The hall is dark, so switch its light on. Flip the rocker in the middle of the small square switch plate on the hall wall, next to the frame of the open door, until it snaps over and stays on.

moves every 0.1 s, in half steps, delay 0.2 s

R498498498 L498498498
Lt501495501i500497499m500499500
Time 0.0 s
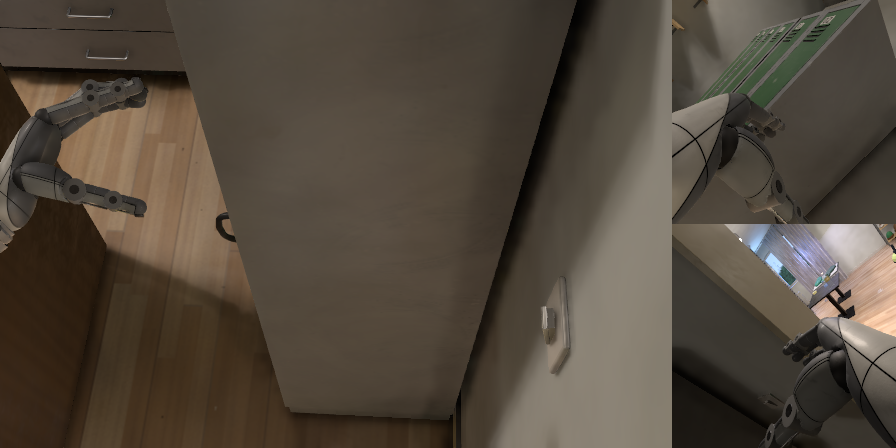C561 R507677247507512599600501493104t509490633i525612635m507613635r489613631e528720152 L443674367600506508507521402104t509510633i525388635m506387635r489387631e335716385

Lt504473505i501484493m500490499r500496499
Lt511435500i503469481m499475495r498487496
Lt517409479i503465474m499463487r495468484
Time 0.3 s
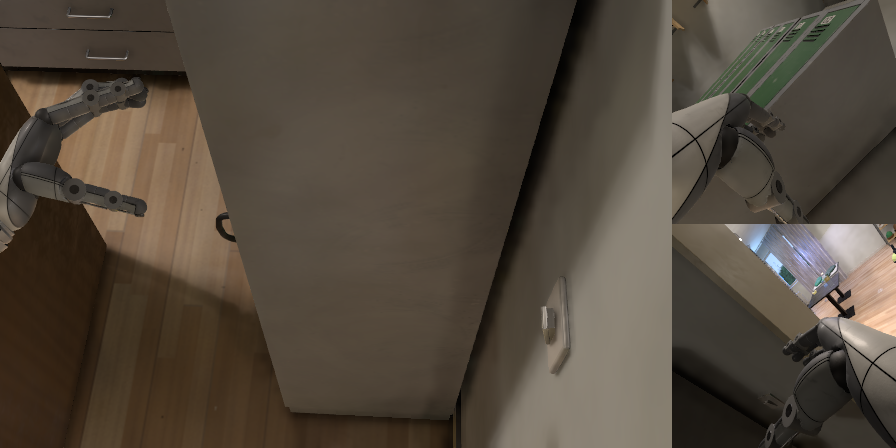C561 R507677247507513599600501493104t509490633i525612635m507613635r489613631e528719152 L444674367600506508506521402104t509508634i525387635m506387635r489387631e335716385

Lt517418465i503475479m498462478r494469482
Lt511452470i501488488m499480486r495474480
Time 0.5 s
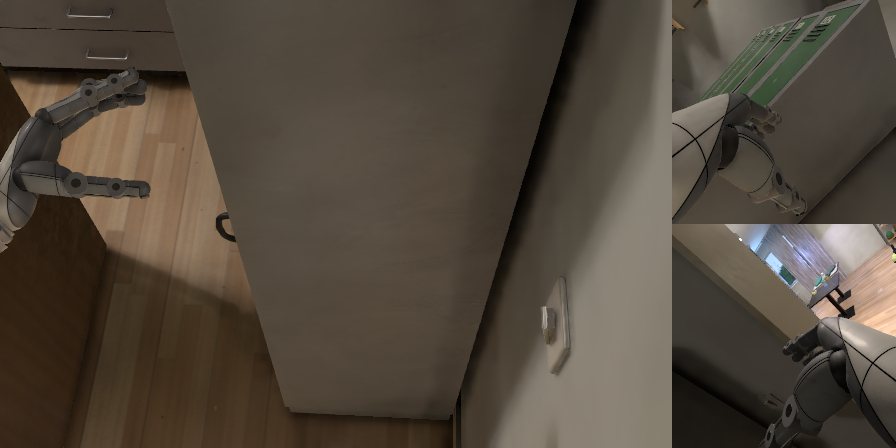C561 R507677247507513599600501493104t509490633i525612635m507613635r489613631e528719152 L444674367599506508506521402091t513479638i526370627m506374634r488381630e335716385

Li501495495m499490491r497490491
Lt502494493i499500500m500498498
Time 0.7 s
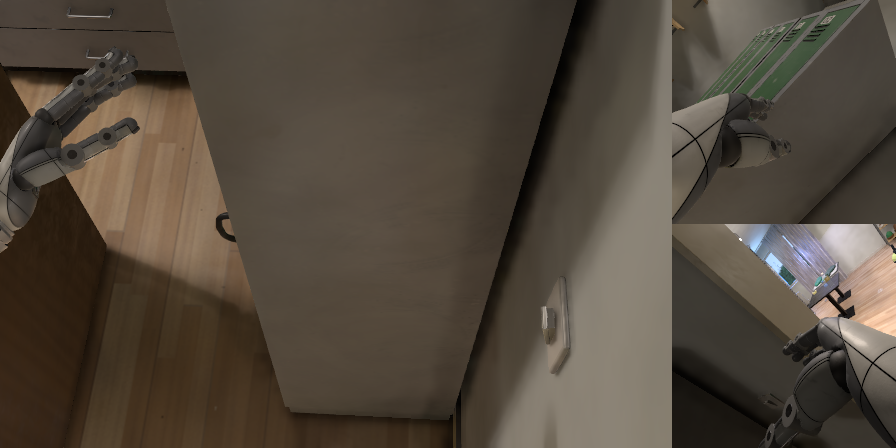C561 R507677247507513599600501493104t509490633i525612635m507613635r489613631e528719152 L444673367599506508507521402059t522429627i528355615m506353626r485362621e335716385

Lt499505500i493523518m499520513r500511509
Lt497521498i490561530m499579518r503559522
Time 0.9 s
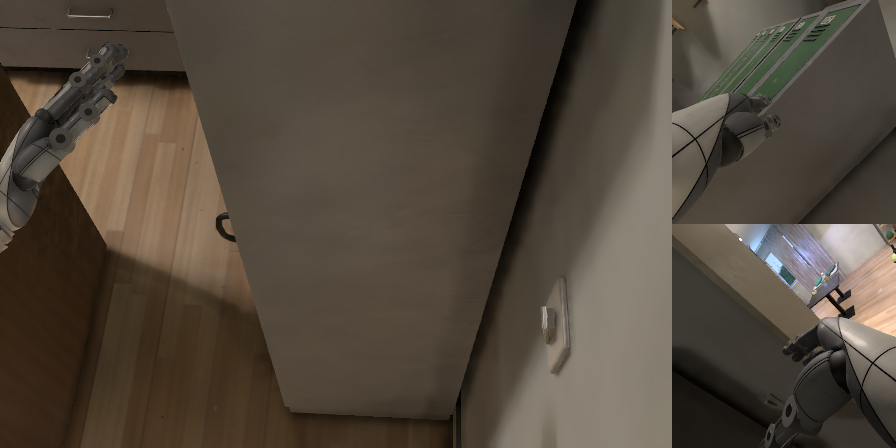C561 R507677247507513599600501493104t509490633i525612635m507613635r489613631e528719152 L444673367599506508507521402040t529400606i528349609m505340615r482346609e335716385

Lt494541491i492586521m501606481r507599496
Lt494544485i498570505m503581450r507587457
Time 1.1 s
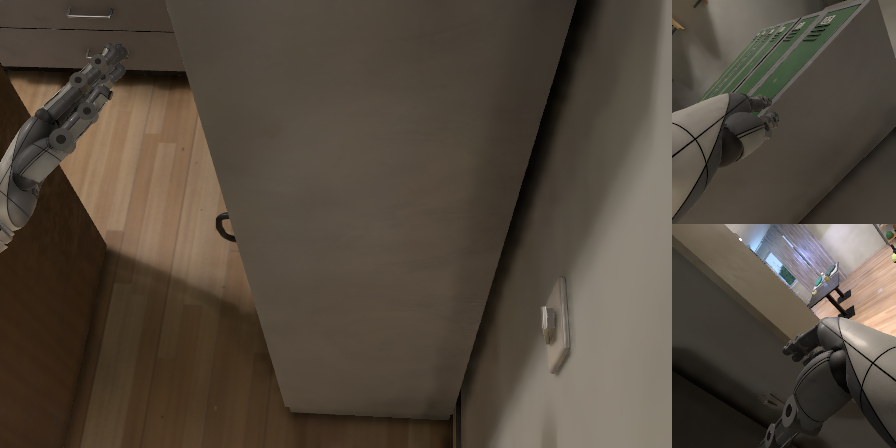C561 R507677247507513599600501493104t509490633i525612635m507613635r489613631e528719152 L444674367599506508507521402032t530398603i526355616m504344619r481349611e335716385

Lt497529481i501538498m502532454r502544444
Lt500509488
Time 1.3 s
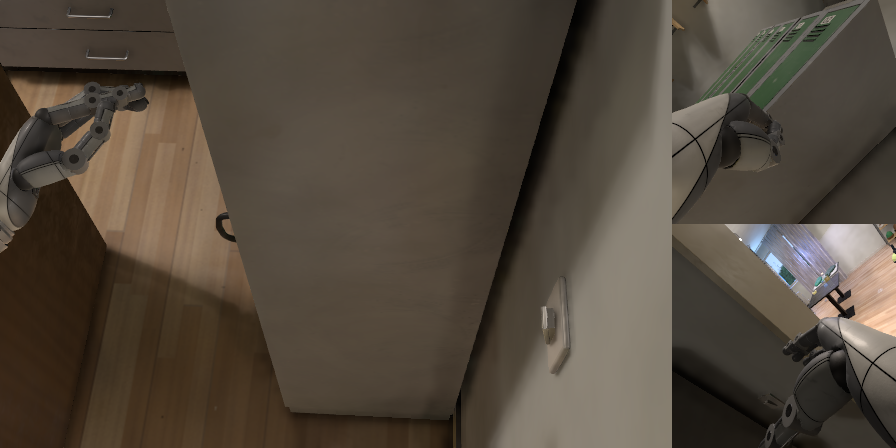C561 R507677247507513599600501493104t509490633i525612635m507613635r489613631e528719152 L444674367600506508506521402000t526422606i517405638m504421628r487413628e335716385

Lt500503496i500504499m500500494r501501489
Lt500502499i500504499m500500498
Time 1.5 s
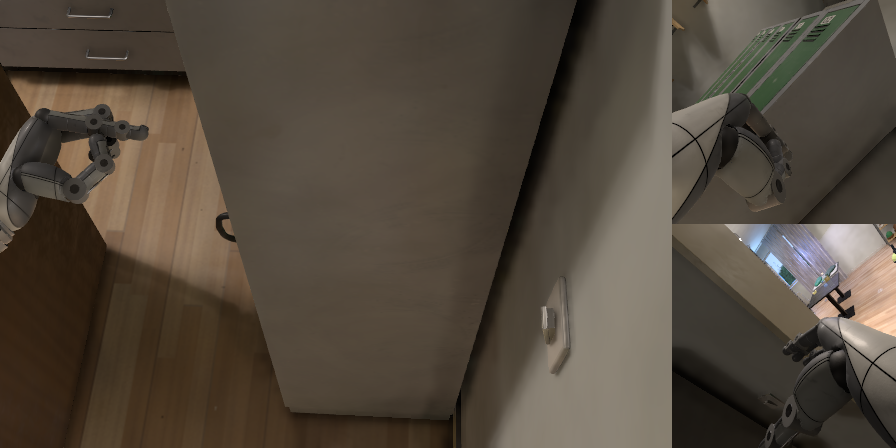C561 R507677247507513599600501493104t509490633i525612635m507613635r489613631e528719152 L444673367600506508506521402000t523448592i518440637m506453586r488455583e335716385

L509508495498500502500
L531520486495500507500t500502498i501503499
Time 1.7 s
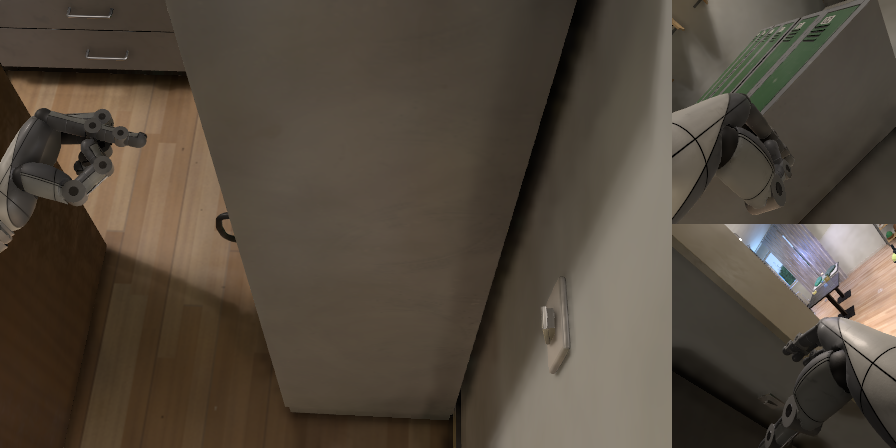C561 R507677247507513599600501493104t509490633i525612635m507613635r489613631e528719152 L444673367599506508507521402000t523450589i518444636m506453581r489456572e335716385

L556532479489498511500i500502499
L577542473486498516500e631488533
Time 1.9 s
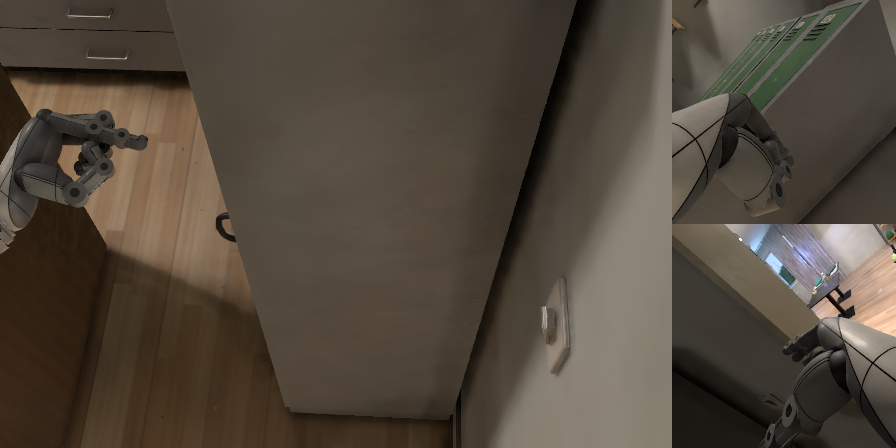C561 R507677247507513599600501493104t509490633i525612635m507613635r489613631e528719152 L444674367599507508506520402000t523451588i518446635m506453580r489456572e337716385

L591548467484498518500e654496528
L592550465484498518500i500502500e637482514
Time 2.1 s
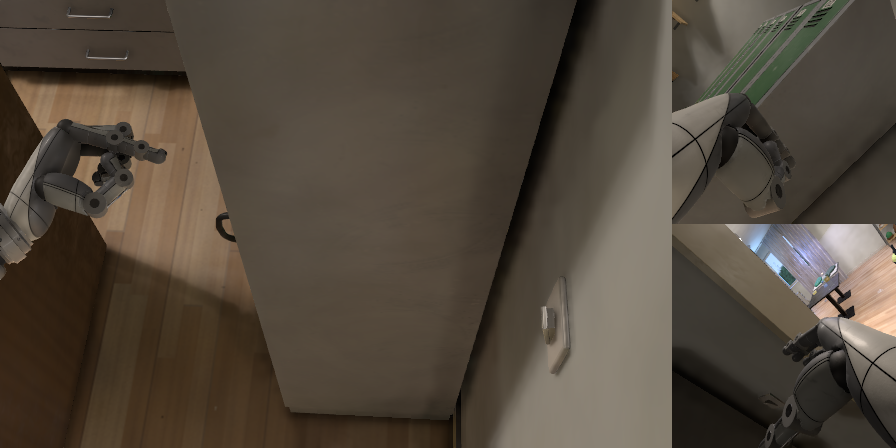C561 R506676247507513599600501493104t509490633i525612635m507613635r489613631e528719152 L450678365599511508506517402000t522452587i519448634m506453580r489456572e345713388

L590548465486498520500e613458499
L587544467486498520500i500501500e595446489
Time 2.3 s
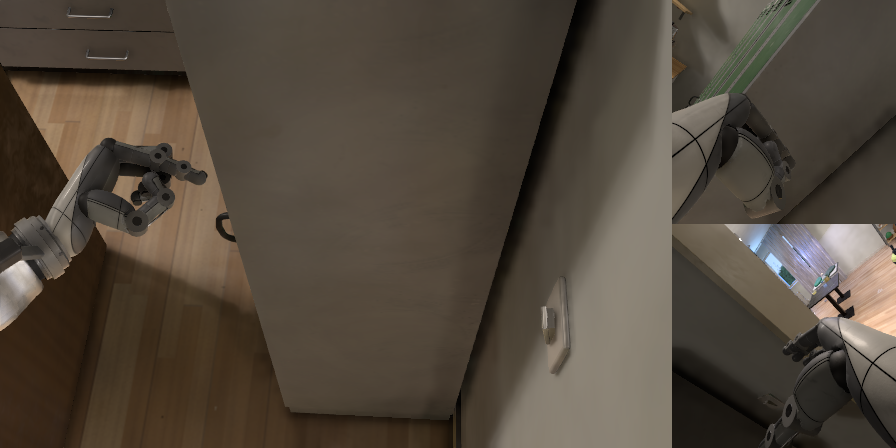C561 R507677248507513599600501493104t509490633i525612635m507613635r489613631e528719152 L460684362598518508506511401000t522453587i519448634m506453580r489456572e362713391

R494498497 L587544469484498518500i500499500e588444481
L589546471482498518500e588458479
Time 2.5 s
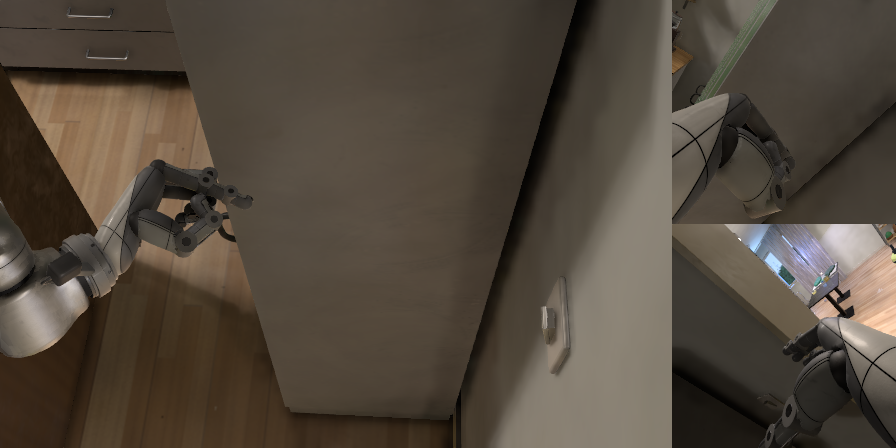C561 R507677248507513599600501493104t509490633i525612635m507613635r489613631e528719152 L471690358596525508506506400000t522453587i519449634m506453580r489456572e375708391

L591544473482498520500e590468475
L594544475484498520500i500498501e591478471
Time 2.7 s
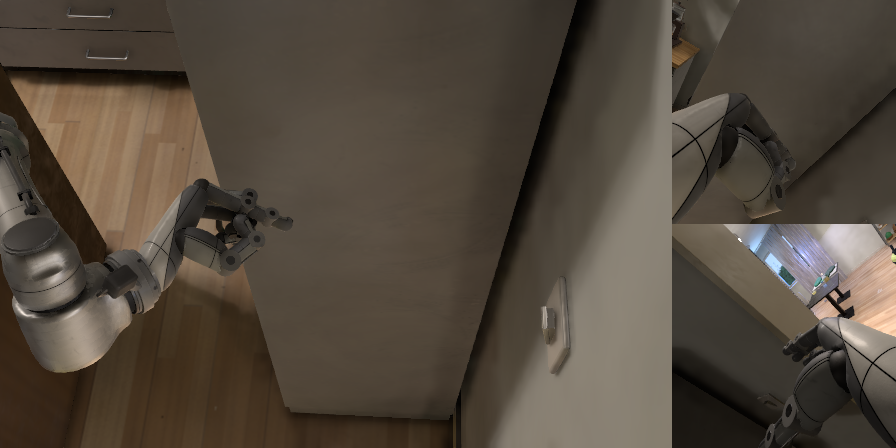C561 R507677247507513599600501493104t509490633i525612635m507613635r489613631e528719152 L481695355594532507507501400000t522453587i519449634m506453580r489456572e385702389

L594540475484498518500e587480467
L594538475482498516500e587494466
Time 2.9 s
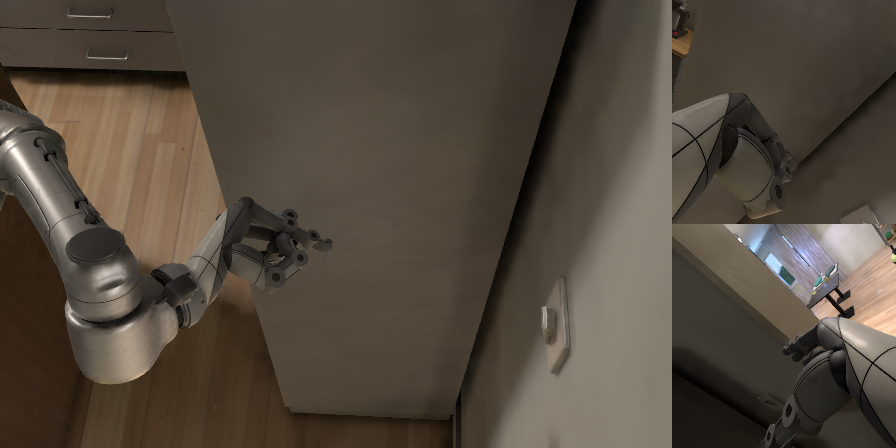C561 R507677247507513599600501493104t509490633i525612635m507613635r489613631e528719152 L492701352592540506508495400000t522453587i519451633m506453580r489456572e395699386

L594538475482498518500
L596538476484498518500
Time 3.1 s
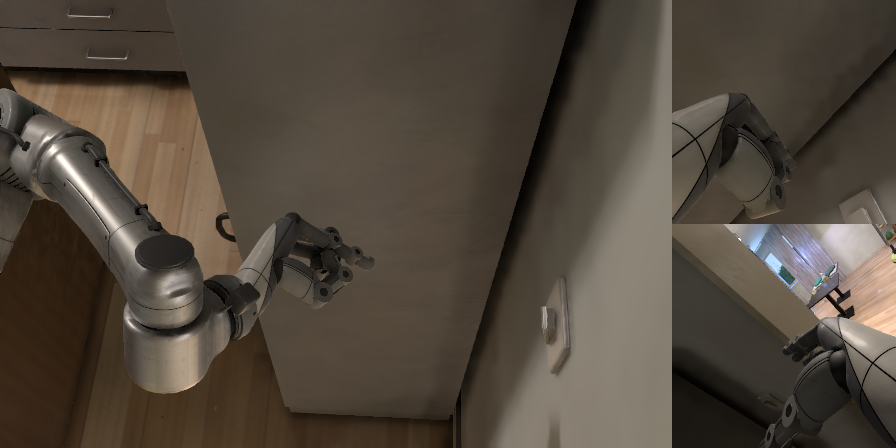C561 R507677247507513599600501493104t509490633i525612635m507613635r489613631e528719152 L503706349589546504510490401000t522453587i519450634m506453580r489456572e405696383

L592536479484498516500
L586534482484500514500
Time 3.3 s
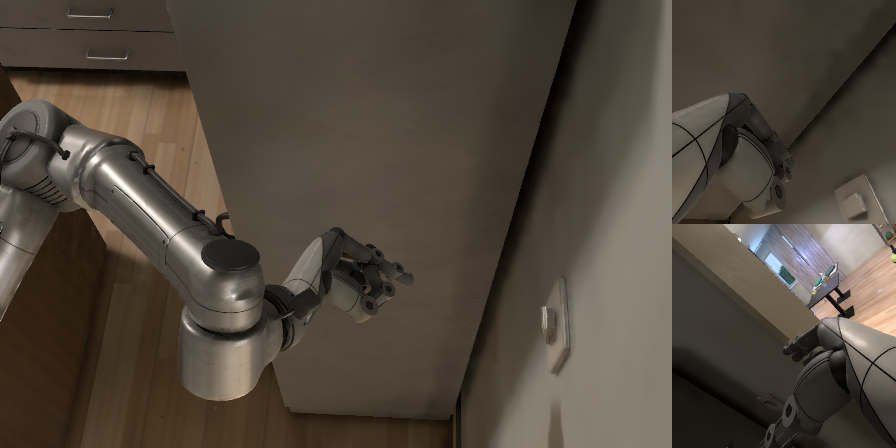C561 R507677247507513599600501493104t509490633i525612635m507613635r489613631e528719152 L510709346586551503511486402000t522453587i519449634m506453580r489456572e415697378

L573526485487500512500
L553518490491498507500
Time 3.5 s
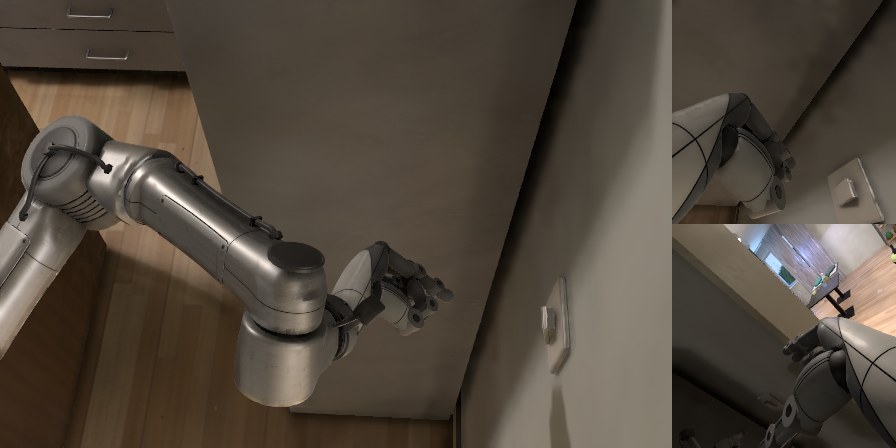C561 R507677247507513599600501493104t509490633i525612635m507613635r489613631e528719152 L524715343581559500514480403000t522453587i519449634m506453580r489456572e424698373

L530510494492500503500
L508502499496500500500
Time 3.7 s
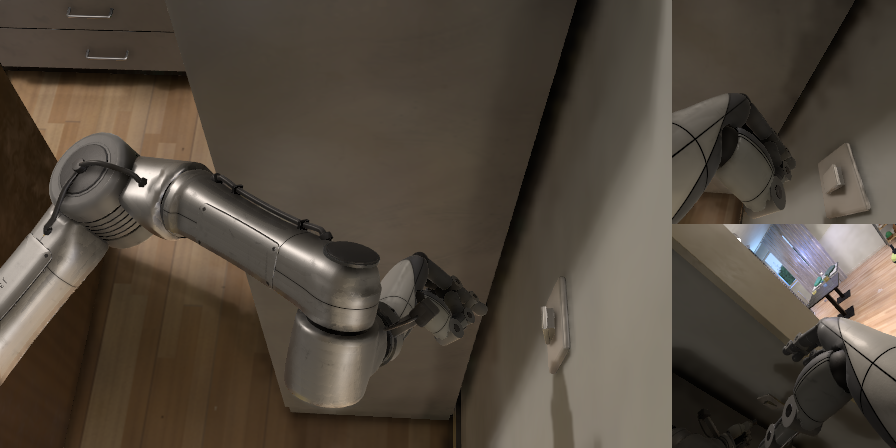C561 R507677247507513599600501493104t509490633i525612635m507613635r489613631e528719152 L533719341578563497515477404000t522453587i519449634m506453580r489456572e431699368

hold
L496498502
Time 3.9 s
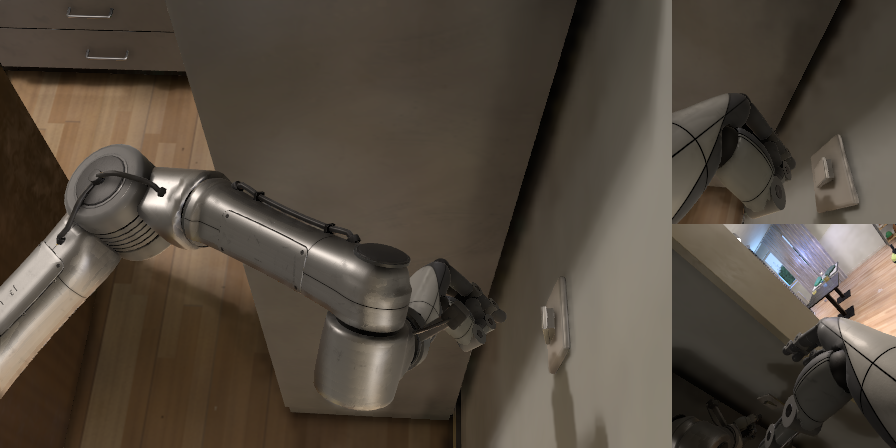C561 R507677247507512599600501493104t509490633i525612635m507613635r489613631e528719152 L537720340576565496516475405000t522453587i519449634m506453580r489456572e435700366

hold
L506500501
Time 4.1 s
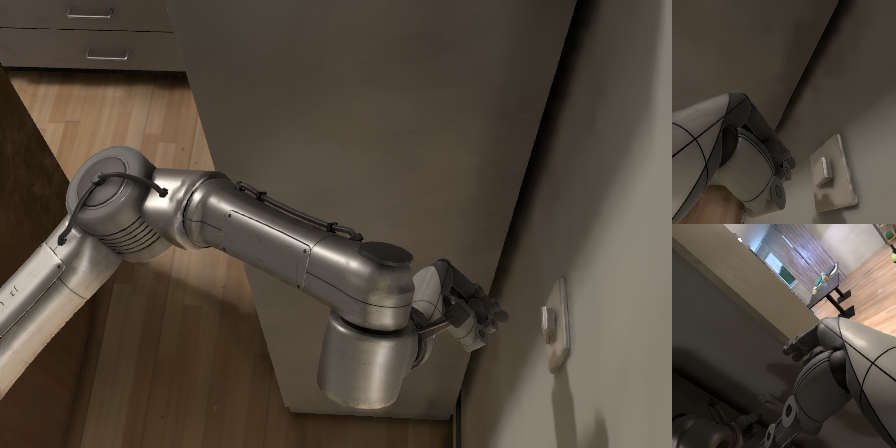C561 R507677247507512599600501493104t509490633i525612635m507613635r489613631e528719152 L537720340576565496517474405000t522453587i519449634m506453580r489456572e435700366

L516502500
L524504499
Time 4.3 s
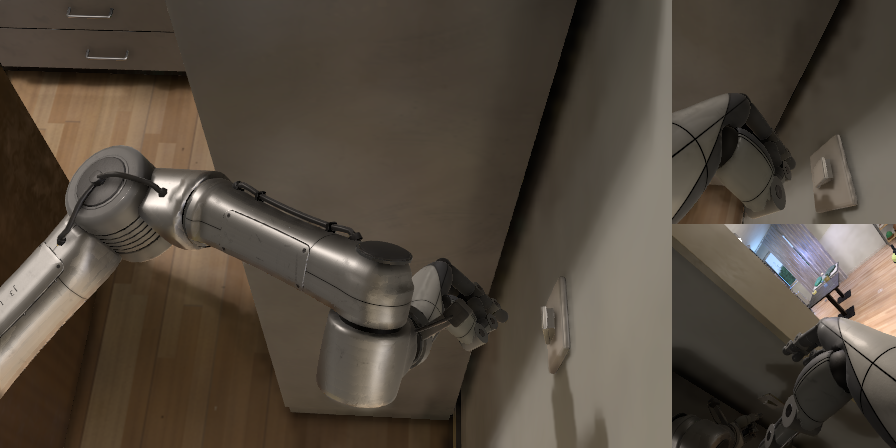C561 R507677247507512599600501493104t509490633i525612635m507613635r489613631e528719152 L537720340576564496517474405000t522453587i519449634m506453580r489456572e435700366

L530504500
L528502501
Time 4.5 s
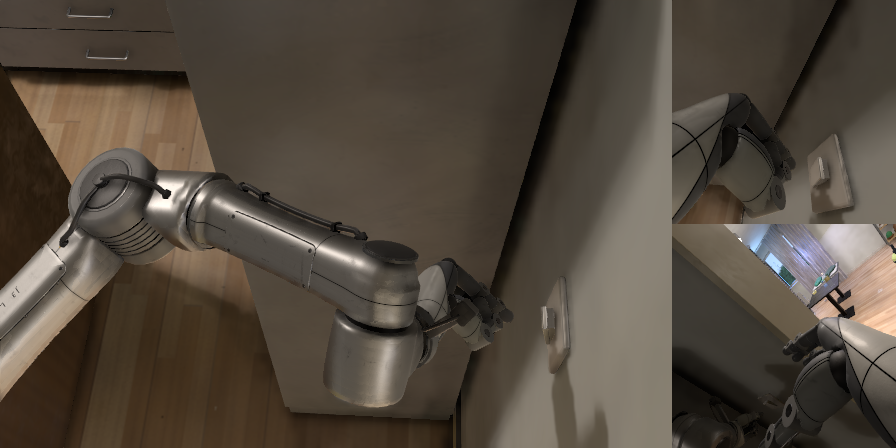C561 R507677247507512599600501493104t509490633i525612635m507613635r489613631e528719152 L539721340576564496517474405000t522453587i519449634m506453580r489456572e436700365

L524500497
L518498498
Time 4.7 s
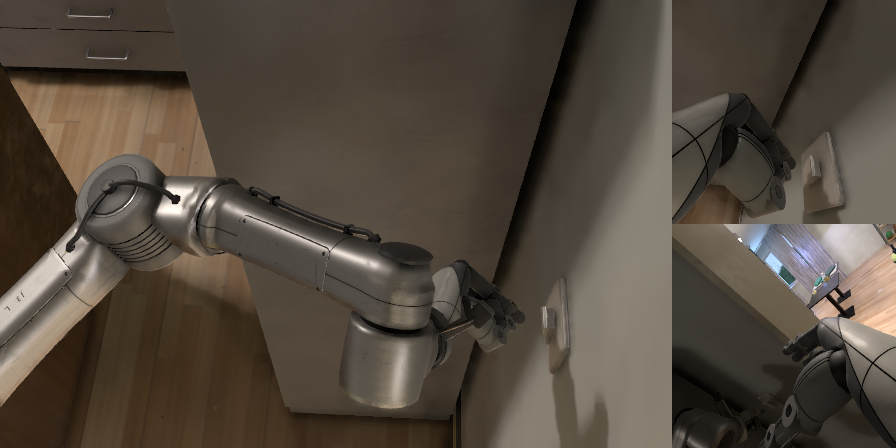C561 R507677247507512599600501493104t509490633i525612635m507613635r489613631e528719152 L543721340576565496517474405000t522453587i519449634m506453580r489456572e438701363

L516498498
L510498499i499499500
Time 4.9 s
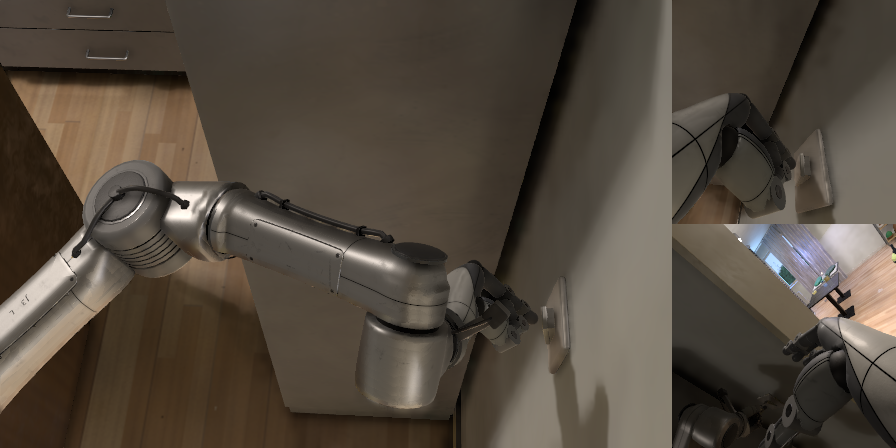C561 R507677247507512599600501493104t509490633i525612635m507613635r489613631e528719152 L546722340576565496517474405000t522453587i519449634m506453580r489456572e440701361

hold
hold
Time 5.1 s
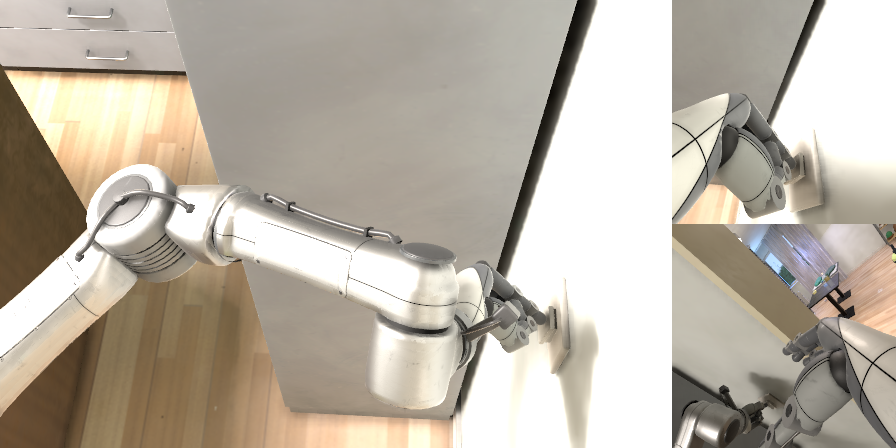C561 R507677247507512599600501493104t509490633i525612635m507613635r489613631e528719152 L548722340576565496517474405000t522453587i519449634m506453580r489456572e441701360

Li499498501
hold
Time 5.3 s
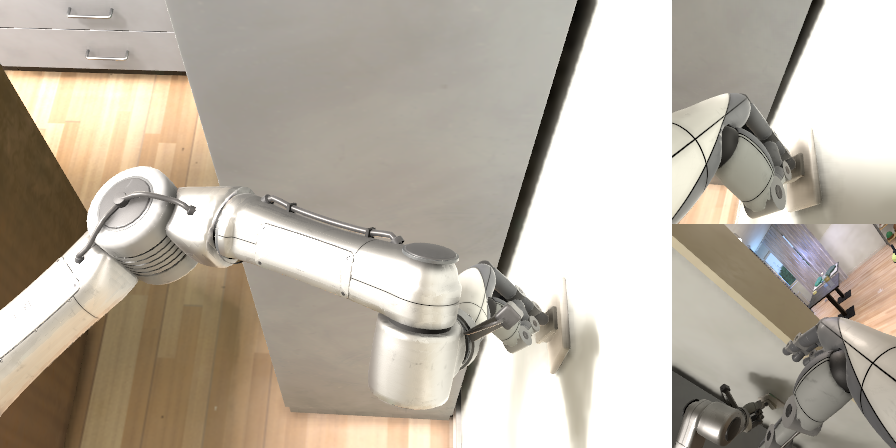C561 R507677247507512599600501493104t509490633i525612635m507613635r489613631e528719152 L548722340576564496517474405000t522453587i519449634m506453580r489456572e442701359

L490496501
L472494503
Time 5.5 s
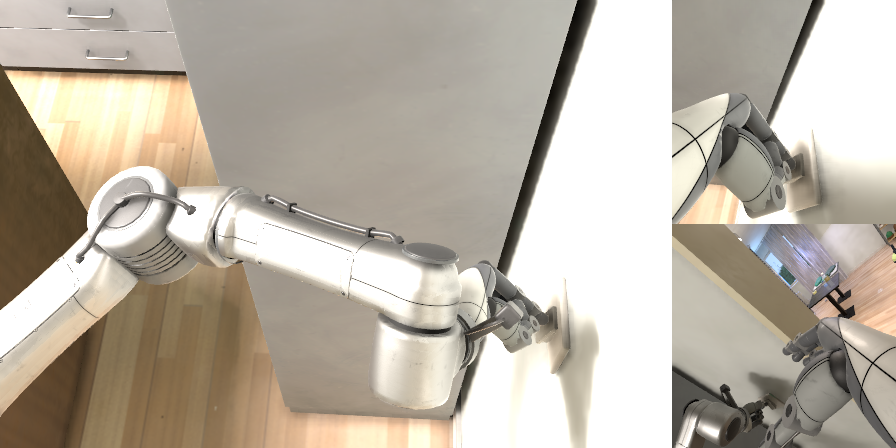C561 R507677247507512599600501493104t509490633i525612635m507613635r489613631e528719152 L548722340576564496517474405000t522453587i519449634m506453580r489456572e442701359

L442490505
L416486506i500501500
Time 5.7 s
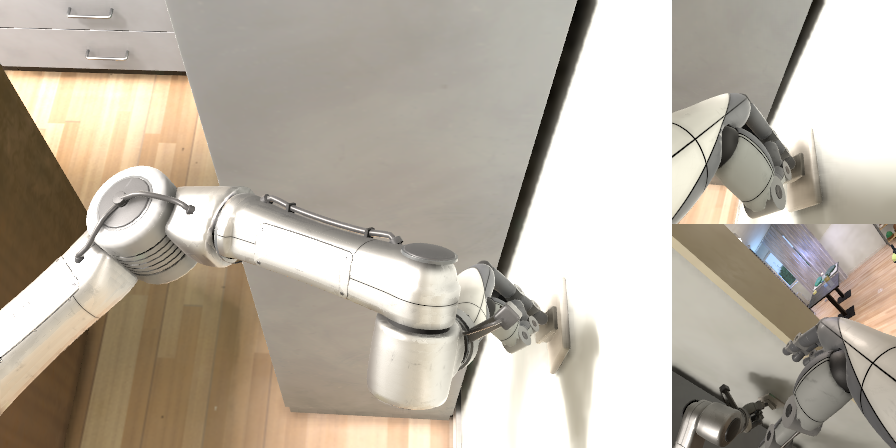C561 R507677247507512599600501493104t509490633i525612635m507613635r489613631e528719152 L548721340576564496517474405000t522453587i518448635m506453580r489456572e441701360

L416486506e456502539
L434488504e467502528
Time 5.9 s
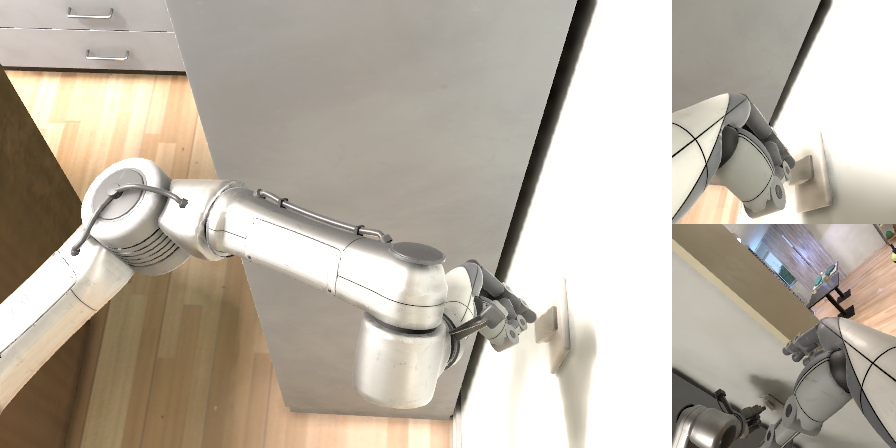C561 R508677247506512599600502493104t509490633i525612635m507613635r489613631e528719152 L543721340577564496516474405000t522453587i518447635m506453580r489456572e438700363

L462494501e484502514
hold
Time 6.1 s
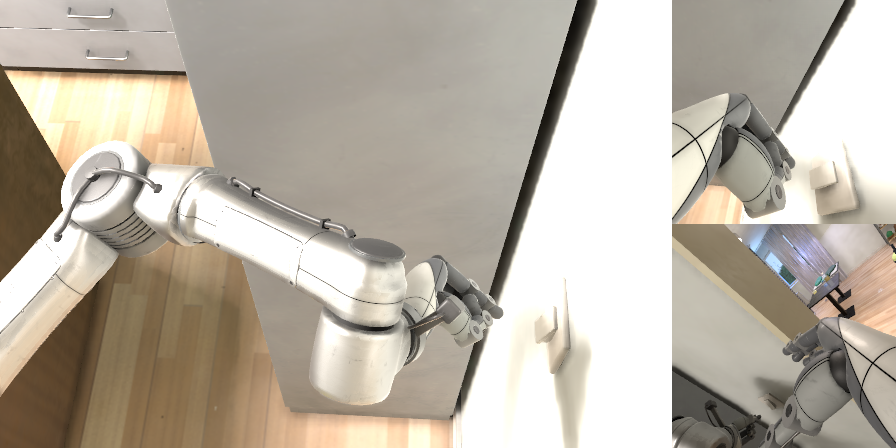C561 R507677247506512599600501493104t509490633i525612635m507613635r489613631e528719152 L533719341577564496516474405000t522453587i519449634m506453580r489456572e432700368

hold
L496498500
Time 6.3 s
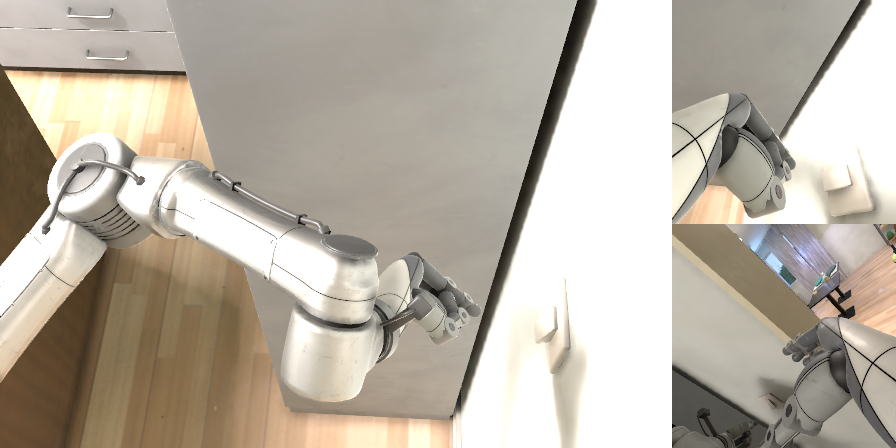C561 R506677247506512599600501493104t509490633i525612635m507613635r489613631e528719152 L529718341577564496516474405000t522453587i519449634m506453580r489456572e430700370

hold
hold
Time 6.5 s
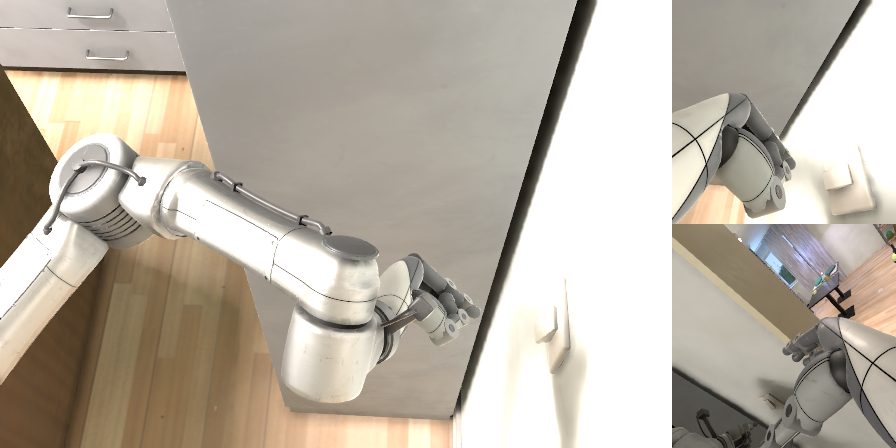C561 R507677247507512599600502493104t509490633i525612635m507613635r489613631e528719152 L529719341577564496517474405000t522453587i519449634m506453580r489456572e430700370

hold
L494498501
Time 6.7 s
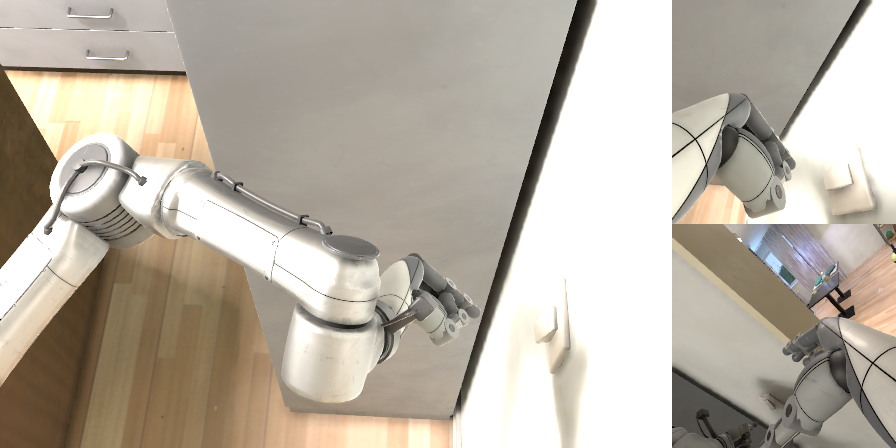C561 R507677247507512599600501493104t509490633i525612635m507613635r489613631e528719152 L529719341576564496517474405000t522453587i519449634m506453580r489456572e430700370

L492496501
hold
